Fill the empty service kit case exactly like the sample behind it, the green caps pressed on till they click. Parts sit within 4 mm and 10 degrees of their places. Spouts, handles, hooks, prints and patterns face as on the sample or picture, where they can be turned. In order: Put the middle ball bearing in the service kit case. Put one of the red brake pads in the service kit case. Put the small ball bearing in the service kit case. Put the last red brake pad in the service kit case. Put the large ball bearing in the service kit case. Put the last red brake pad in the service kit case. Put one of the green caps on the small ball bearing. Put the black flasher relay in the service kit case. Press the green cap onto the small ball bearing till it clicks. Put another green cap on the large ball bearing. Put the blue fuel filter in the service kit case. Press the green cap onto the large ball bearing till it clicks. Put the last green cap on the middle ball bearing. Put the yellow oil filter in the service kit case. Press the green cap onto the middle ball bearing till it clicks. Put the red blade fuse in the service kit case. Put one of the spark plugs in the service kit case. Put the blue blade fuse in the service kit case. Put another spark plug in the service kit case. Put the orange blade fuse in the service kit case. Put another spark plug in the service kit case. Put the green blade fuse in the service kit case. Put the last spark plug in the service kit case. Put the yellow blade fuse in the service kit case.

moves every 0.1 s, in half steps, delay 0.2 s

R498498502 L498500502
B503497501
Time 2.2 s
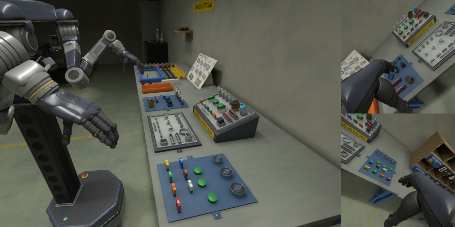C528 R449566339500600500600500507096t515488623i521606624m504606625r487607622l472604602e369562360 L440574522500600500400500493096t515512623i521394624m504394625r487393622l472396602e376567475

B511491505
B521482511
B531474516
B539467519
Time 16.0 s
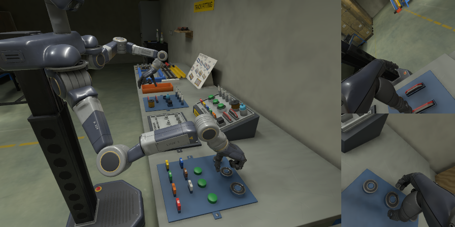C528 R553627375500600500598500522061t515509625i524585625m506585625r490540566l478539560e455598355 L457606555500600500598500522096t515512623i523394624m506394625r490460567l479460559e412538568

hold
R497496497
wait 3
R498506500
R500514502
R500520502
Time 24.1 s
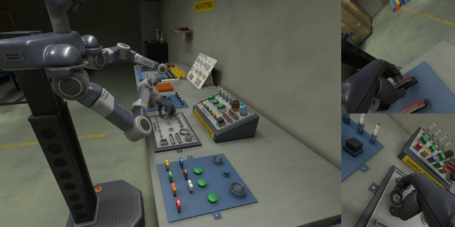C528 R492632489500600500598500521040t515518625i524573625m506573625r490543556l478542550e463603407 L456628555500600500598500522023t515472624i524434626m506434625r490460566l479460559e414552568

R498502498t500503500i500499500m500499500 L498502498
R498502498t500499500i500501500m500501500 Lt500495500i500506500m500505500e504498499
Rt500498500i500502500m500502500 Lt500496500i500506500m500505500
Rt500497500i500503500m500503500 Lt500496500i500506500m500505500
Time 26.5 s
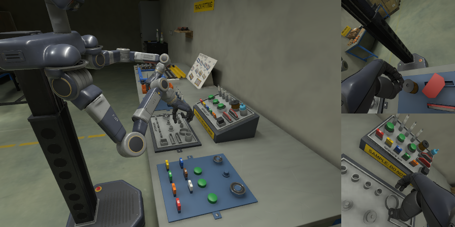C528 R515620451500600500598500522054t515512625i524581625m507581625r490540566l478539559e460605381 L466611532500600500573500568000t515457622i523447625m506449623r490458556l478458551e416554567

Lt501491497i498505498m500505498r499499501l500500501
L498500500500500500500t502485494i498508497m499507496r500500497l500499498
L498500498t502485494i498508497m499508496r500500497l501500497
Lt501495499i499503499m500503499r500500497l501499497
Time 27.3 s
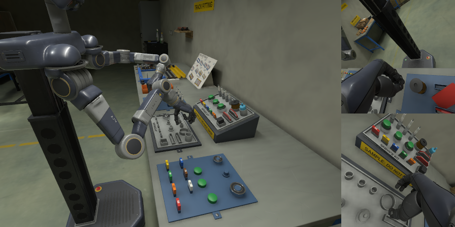C528 R516620449500600500598500522054t515512625i524581625m507581625r490540566l478539559e460606380 L468611528500600500566500575000t515458624i524450625m506450625r490460562l479460556e416556567

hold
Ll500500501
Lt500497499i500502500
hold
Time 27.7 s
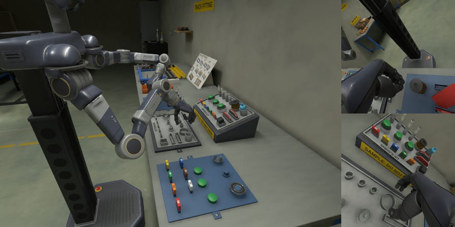C528 R516620449500600500598500522054t515512625i524581625m507581625r490540566l478539559e460606380 L468611528500600500566500575000t515458624i524450625m506449625r490459560l479460554e416556567

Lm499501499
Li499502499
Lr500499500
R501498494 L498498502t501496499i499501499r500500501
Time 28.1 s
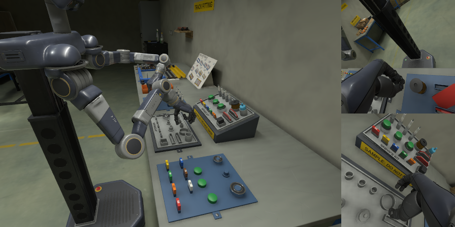C528 R516620449500600500598500522054t515512625i524581625m507581625r490540566l478539559e460606380 L468611528500600500566500575000t515458624i524450626m506449625r490459560l479460555e416556567

R508498481 L499498512500504500500t501502500i500496500m501497500r500500502l500500501e506490499
R518500463 L501498525500510500500t500510500i500492500m501489500r500501504l500500502e513476499
R531500443 L504498538500518500500t500514500i500488500m501486500r500501505e515470497
R541500427 L504498546500524500500i500488500r500501503l500500502e522462495
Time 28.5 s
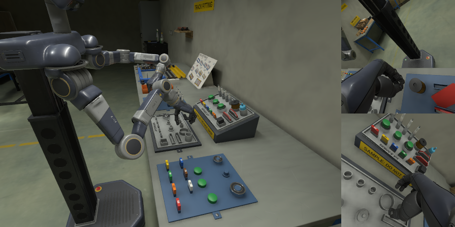C528 R517620446500600500598500522054t515512625i524581625m507581625r490540566l478539559e459606378 L468611530500600500568500574000t515459624i524448625m506447625r490459562l479460555e417553567

R547498416 L504498546500526500500r500500502e524460493
R548498410 L505498544502528500500l500501503e523466491
R550498411 L505500544502528500500e523468489
R550500411 L505502544500528500500e523480489
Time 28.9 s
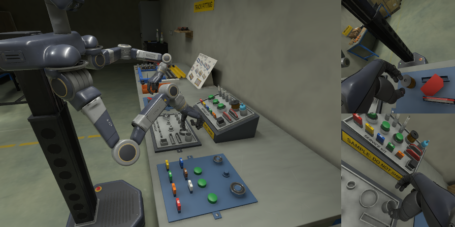C528 R525620433500600500598500522054t515512625i524581625m507581625r490540566l478539559e457606372 L469611539500600499578500563021t515471624i524436625m507435625r491460565l478460558e419547566

R550500413 L505504544500528500500
R550502413 L503510542502528500500
R548508414 L502520539502526500500
R544514420e503480478 L500530535500526500500
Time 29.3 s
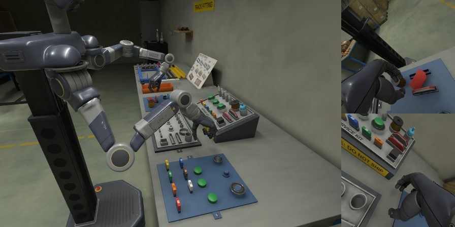C528 R537620414500600500598500522054t515512625i524581625m507581625r490540566l478539559e455604365 L470612549500600499590500545023t515472624i524435625m507434625r491460566l478461560e424543564

R537518432 L501536525500522500500
R527524451 L501536513500518498500
R514526472 L499528504502510498500
R505518489 L498516502502504500500
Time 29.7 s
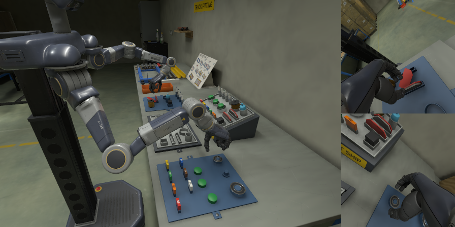C528 R548624395500600500598500522054t515512625i524581625m507581625r490540566l478539559e455601360 L471619557500600499597501525023t515472624i524435625m507434625r491460566l478461560e427546562

R498510498 L498508500
hold
L498498500
hold
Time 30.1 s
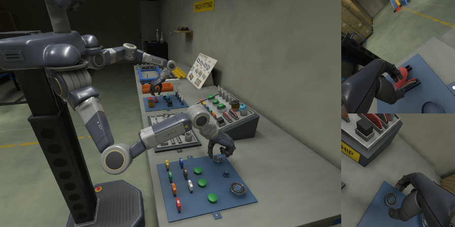C528 R549627393500600500598500522054t515512625i524581625m507581625r490540566l478539559e454601361 L471623557499600500598501522023t515472624i524435625m507434625r491460566l478461560e428548562

hold
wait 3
L498506500500502498500
L498514502
L496518501
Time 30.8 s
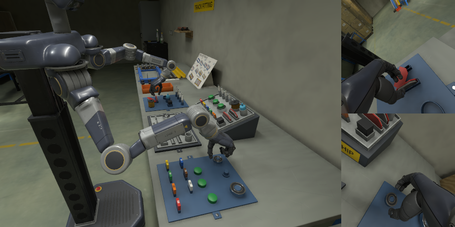C528 R549627393500600500598500522054t515512625i524581625m507581625r490540566l478539559e454601361 L471623558500600500598500522023t515472624i524435625m507434625r491460566l478461560e428548562

L498518502
L498516500
L498510500
L498504500
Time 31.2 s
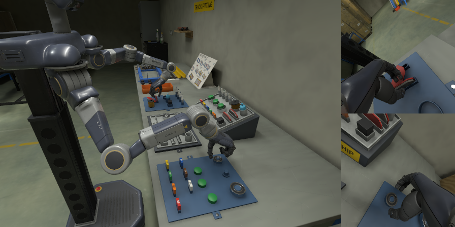C528 R549627393500600500598500522054t515512625i524581625m507581625r490540566l478539559e454601361 L471627558500600500598500521023t515472624i524435625m507434625r491460566l478461560e428550562

Le505496497
hold
hold
L498500498t500497500i500504500m500504500
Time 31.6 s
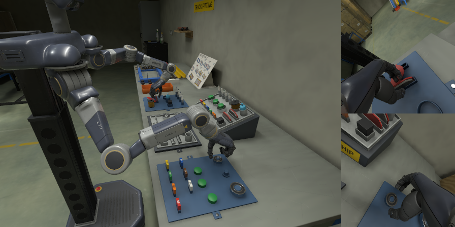C528 R549627393500600500598500522054t515512625i524581625m507581625r490540566l478539559e454601361 L471628558500600500598500521023t515472624i524435625m507434625r491460566l478461560e428550562

Lt500496500i500505500
L498500500i500505500m500504500
L498500500t500497500i500505500m500505500
Lt500497500i500505500
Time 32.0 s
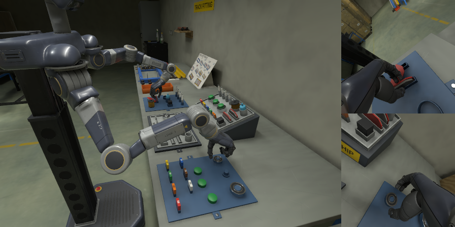C528 R549627393500600500598500522054t515512625i524581625m507581625r490540566l478539559e454601361 L471628558500600500598500521016t515469624i524438625m507438625r491460566l478461560e428550562

Lt500497500i500505500m500505500
Lt500497500i500505500m500505500
Lt500497500i500500499m500505500
Lt500498499i499502499m499501499
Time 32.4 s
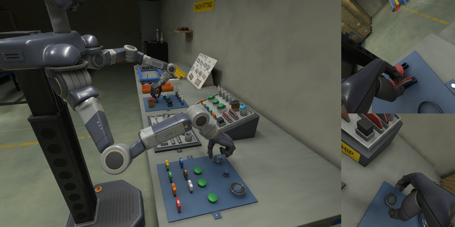C528 R549627393500600500598500522054t515512625i524581625m507581625r490540566l478539559e454601361 L471628558500600500598500521008t515466624i524443626m507443625r491460566l478461560e428550562

R498500502 Lt501491497i499505498m499503498r500500498l501500498
Lt502485495i498509497m499506496r500500497
Lt502484495i498509497m499507496l501500497
L498496500m499508496r500500497
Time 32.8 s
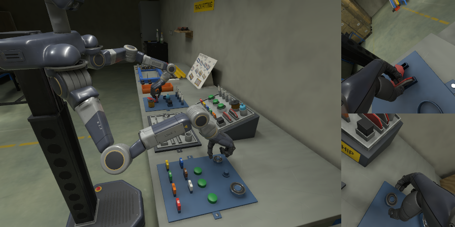C528 R549627393500600500598500522054t515512625i524581625m507581625r490540566l478539559e454601361 L471628558500600500598500521005t515464624i524445625m506444625r491460564l479461558e428550562

L498484500i498509497r500500497l501500497
L498470500
L498460500r499500497l500500498
L497452497498496500500t501485495m500507497l500500498
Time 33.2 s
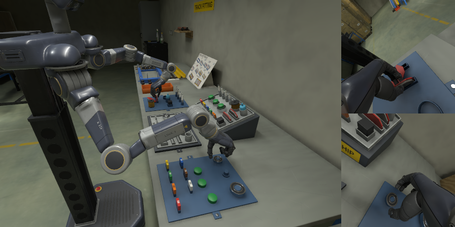C528 R549627393500600500598500522054t515512625i524581625m507581625r490540566l478539559e454601361 L471626558500600500598500521004t515464624i523445625m505445625r491460561l479461556e428550562

L497432495498482500500r500499497l500500498e495466503
L500418490500468500500e493460503
L507414469500456500500r500499498l500499498e494462501
L512424445500450500500e497458497
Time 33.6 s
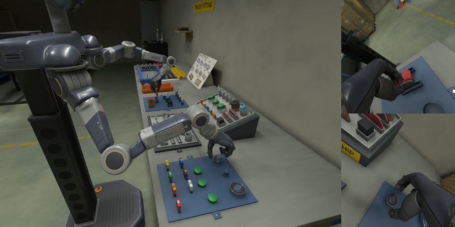C528 R549627393500600500598500522054t515512625i524581625m507581625r490540566l478539559e454602361 L471612557500600500594500534004t514464624i523445625m506444625r491460558l479461553e425542563

L519456422500444500500e501474496
L525484405500440500500r499499499l500499499e502496498
L527498397498438500500e502504500
L527500397498434500500e495514505
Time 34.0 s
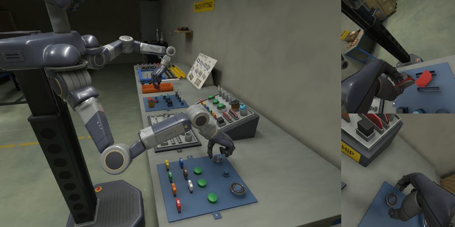C528 R549627393500600500598500522054t515512625i524581625m507581625r490540566l478539559e454602361 L475601544500600500577499564004t514464624i523445625m506444625r490459557l479459552e424536563

L526500401498432500500r500498499l500499500
L525500405498434500500
L525500405498434500500e489494504
L525498407500434498500
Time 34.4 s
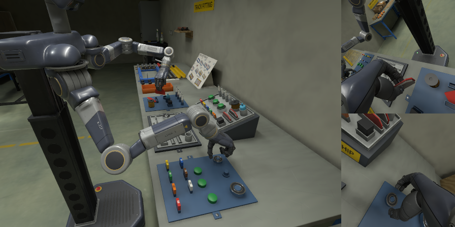C528 R549627393500600500598500522054t515512625i524581625m507581625r490540566l478539559e454602361 L482601520499600500532500595004t514464624i523445625m506444625r490457556l478458551e422538564

R498498498 L524498409500434498500
L524500409498432498500
L524500409498432498500e512480490
L526500411500434498500e526478483
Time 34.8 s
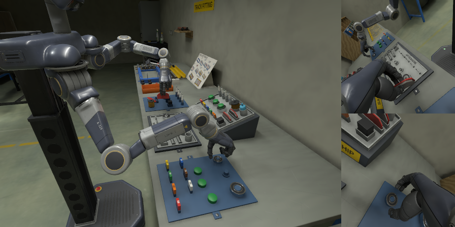C528 R549627393500600500598500522054t515512625i524581625m507581625r490540566l478539559e454602361 L487601503499600500489499599004t514464624i523445625m506444625r490457556l478458551e421535564

L520498429498450498500e528486484
L510498463498476498500e516496491
hold
hold
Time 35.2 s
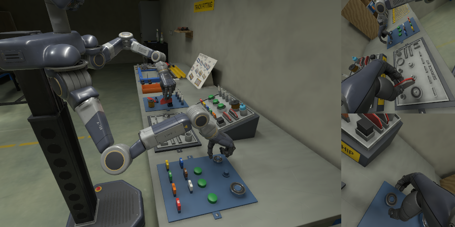C528 R549627393500600500598500522054t515512625i524581625m507581625r490540566l478539559e454602361 L492601486499600500449500586004t514464624i523445625m506444625r490457556l478458551e426530561

L498498502498500498500
hold
hold
hold
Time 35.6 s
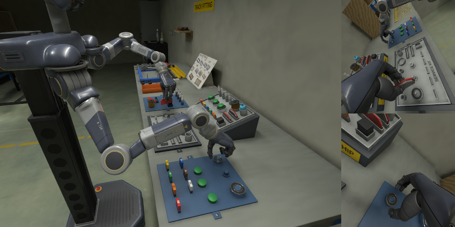C528 R549627393500600500598500522054t515512625i524581625m507581625r490540566l478539559e454602361 L492601486500600499449500586004t514464624i523445625m506444625r490457556l478458551e426530561

hold
L496500501
hold
hold
L498498502
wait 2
L502498482500494500500e516502491
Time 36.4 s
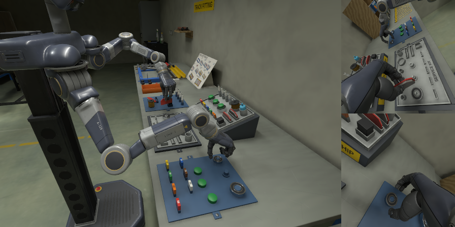C528 R549627393500600500598500522054t515512625i524581625m507581625r490540566l478539559e454602361 L492601486500600499449501586004t514464624i523445625m506444625r490457556l478458551e425531561

L508498463500486500500e528502486
L514498446502476500500e543492473
L518498436502468500500e552472458
L519498434500466498500e553472454
